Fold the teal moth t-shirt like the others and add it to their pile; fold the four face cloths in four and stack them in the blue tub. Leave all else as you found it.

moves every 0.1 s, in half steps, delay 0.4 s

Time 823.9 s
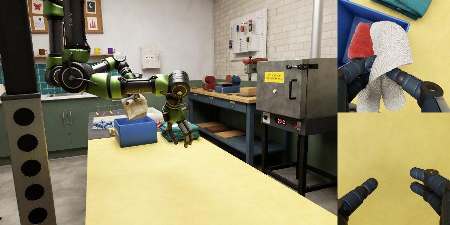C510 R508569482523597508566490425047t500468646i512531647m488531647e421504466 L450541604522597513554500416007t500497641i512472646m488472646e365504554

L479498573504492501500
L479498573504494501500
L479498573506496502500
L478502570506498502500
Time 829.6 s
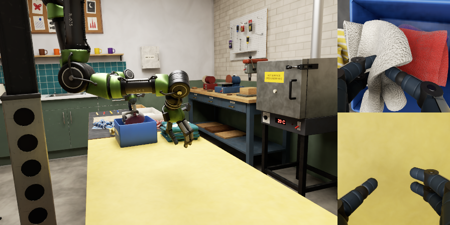C510 R508569482523597508566490425047t500468646i512531647m488531647e421504466 L444568630506597523533520408007t500496641i512472646m488472646e379504568

hold
L498498499
hold
hold
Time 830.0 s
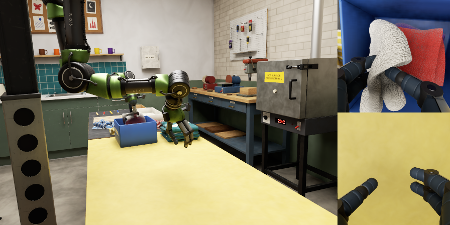C510 R508569482523597508566490425047t500468646i512531647m488531647e421504466 L445569628506597523532520407007t500496641i512472646m488472646e379504567

hold
hold
hold
hold
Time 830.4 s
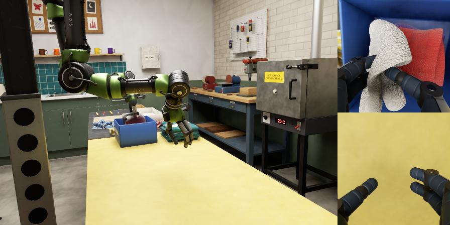C510 R508569482523597508566490425047t500468646i512531647m488531647e421504466 L445569628506597523532520407007t500496641i512472646m488472646e379504567

L501500496
L501502491
L502504487
L503506482
L504506481
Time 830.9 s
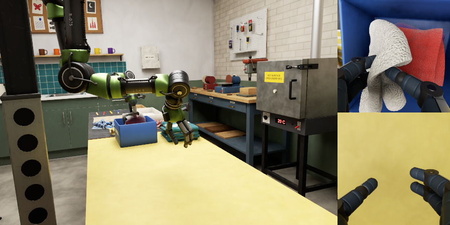C510 R508569482523597508566490425047t500468646i512531647m488531647e421504466 L445569628506597523532520407007t500496641i512472646m488472646e379504567

L505508479
L505508479
L505508479
L505508482
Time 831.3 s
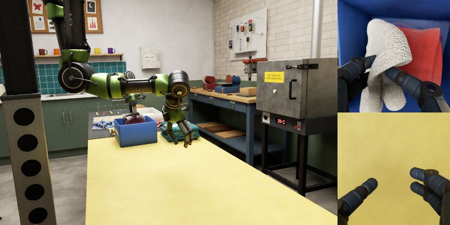C510 R508569482523597508566490425047t500468646i512531647m488531647e421504466 L445570626506597523531520407007t500496641i512472646m488472646e378504566

L505508482
L505508482
L504510481
L504510481
